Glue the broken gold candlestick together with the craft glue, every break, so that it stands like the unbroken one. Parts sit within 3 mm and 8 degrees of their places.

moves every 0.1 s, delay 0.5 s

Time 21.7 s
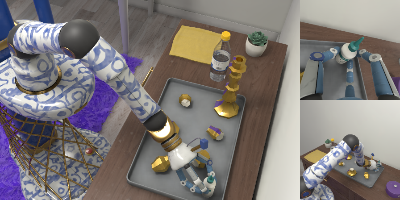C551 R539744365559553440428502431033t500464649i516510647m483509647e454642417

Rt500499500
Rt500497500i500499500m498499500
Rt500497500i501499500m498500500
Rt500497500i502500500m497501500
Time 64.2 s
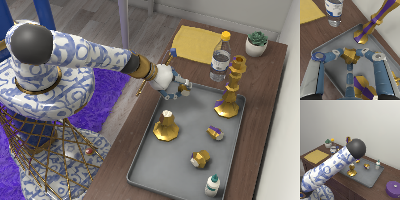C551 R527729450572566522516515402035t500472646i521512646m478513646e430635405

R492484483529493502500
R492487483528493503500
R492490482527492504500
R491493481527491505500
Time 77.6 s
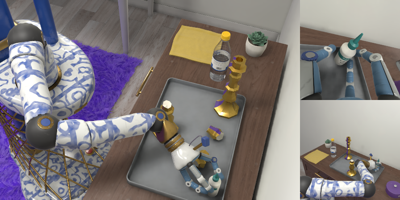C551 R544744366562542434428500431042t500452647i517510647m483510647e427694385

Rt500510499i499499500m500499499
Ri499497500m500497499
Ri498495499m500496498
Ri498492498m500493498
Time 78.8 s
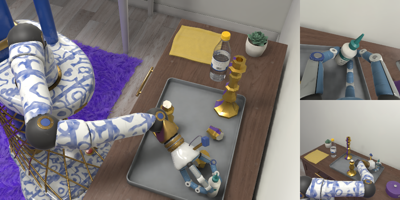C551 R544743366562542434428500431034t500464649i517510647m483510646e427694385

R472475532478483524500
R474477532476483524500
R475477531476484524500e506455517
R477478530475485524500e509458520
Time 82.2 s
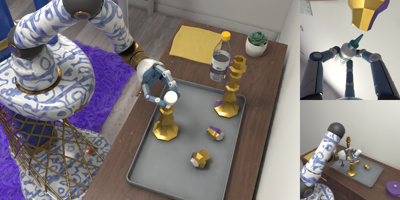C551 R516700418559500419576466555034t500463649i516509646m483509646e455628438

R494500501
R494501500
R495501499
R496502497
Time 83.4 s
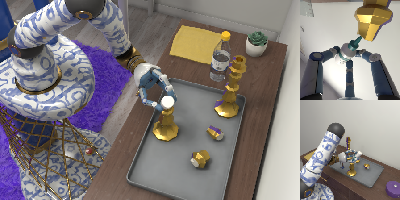C551 R514703416559500419576466555034t500463649i516509646m483509646e456629439

R503502502
R503501503
R502500504
R502500505
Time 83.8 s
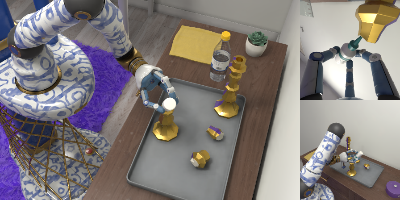C551 R515703414559500419576466555034t500463649i516509646m483509646e456629439

R501500506
R499500506
R498500506
R497500506
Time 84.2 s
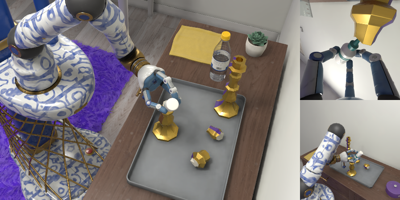C551 R517703415559500419576466555034t500463649i516509646m483509646e456630439

R496500506
R495500505
R495500504
R494500503
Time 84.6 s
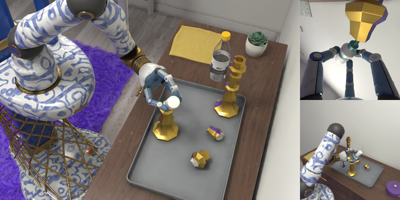C551 R518703417559500419576466555034t500463649i516509646m483509646e457630440

R494500501
R495500500e501502498
R496496500e499498502
R498490502e495494504
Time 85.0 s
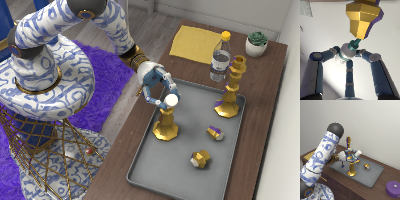C551 R516703418559500419576466555034t500463649i516509646m483508646e457629441

R502486504e493494503
R505486507
R504491506
hold
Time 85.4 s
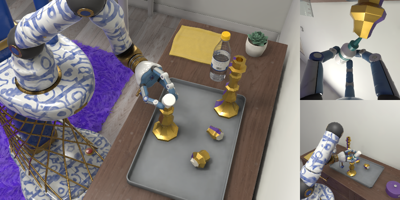C551 R515703418559500419576466555034t500463649i516509646m483508646e456629441

hold
hold
hold
hold
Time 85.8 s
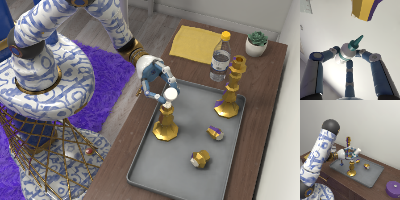C551 R516697419559500419576466555034t500463649i516509646m483508646e453624445

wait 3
R503501492511501490500
R508501482522501480500
R510501477527502475500
R510502477528502475500e488502472
R510504478528503475500e489505471
R510505477527504475500e492508471
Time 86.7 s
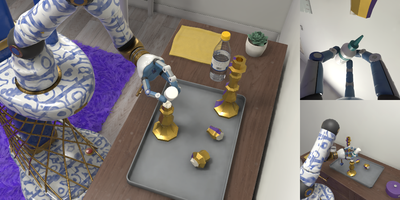C551 R516697420559500419576466555034t500463649i516509646m483508646e452623445

R510507477527505475500e494511470
R510509476527505475500
R510512476528506475500
R511514476528506475500
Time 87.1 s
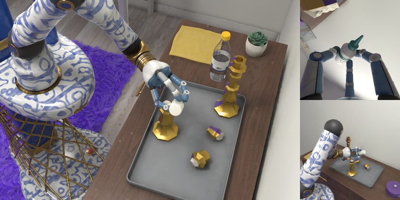C551 R521698411558511419560427533034t500463649i516509646m483508646e446621438

R510517476527507475500e498526462
R510519475527508476500e499530460
R511521475527509476500e499534461
R511523475527510476500e499538461
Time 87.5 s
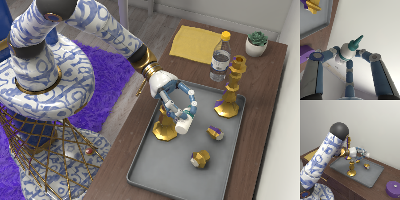C551 R526702399558523422524404490034t500463649i516509646m483508646e442623429

R510526475527511476500e499542462
R510528474527511477500e499545463
R511531474527512477500e499549465
R511533474527513477500e499553468
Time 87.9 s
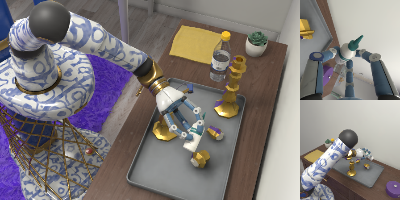C551 R531709388559533426487413452034t500463649i516509646m483508646e439629417

R510536475526513479500e499556472
R509536478524512481500
R506533484517509486500
R502527491510505492500
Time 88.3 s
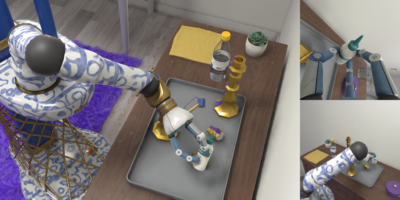C551 R536719379559540430456443431034t500463649i516509646m483508646e436642403

R500520498505502496500
R499515500
R499511501
R499507502
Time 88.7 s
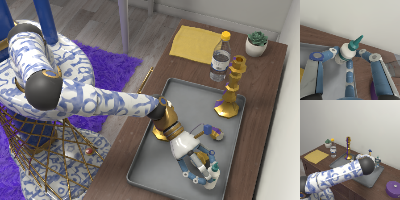C551 R542735367559548436430492429034t500463649i516509646m483508646e434660392

hold
hold
hold
Rt500505499i500501500m500501500
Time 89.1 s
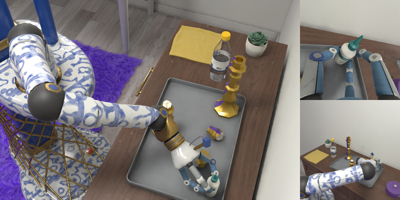C551 R542743365560550437427500432034t500463649i516509646m483508646e434669389

Rt500501500i499500500m499500500
Rt500499500i501500500m499500500
Rt500498500i502499500m498500500
Rt500497500i502500500m497501500
Rt500497500i503501500m497501500
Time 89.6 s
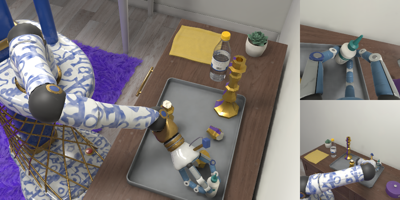C551 R542744365560549437427501431034t500463649i516509646m483509646e434670389

Rt500495498i512507499m489507500
Rt500493498i516510500m484509500
Rt500492498i517511500m482511500
Rt500496499i512507500
Rt500500499
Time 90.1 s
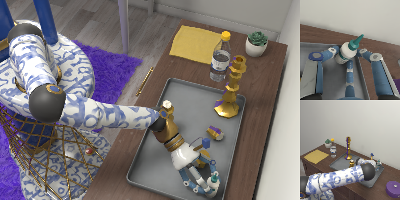C551 R542744365560549437427501431037t500461649i518510647m483510646e434670389

Rt500504500
Rt500504500
hold
R493496505
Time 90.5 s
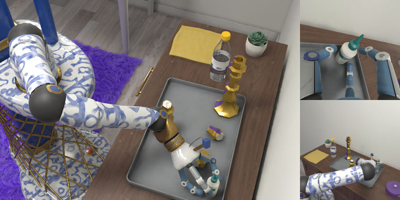C551 R542744366560549437427500431063t500453647i532518647m469518647e434670389

R484489513500499501500
R474482516500497505500e490484500
R467479512501494512500e484470503
R464478506501491519500e482458509
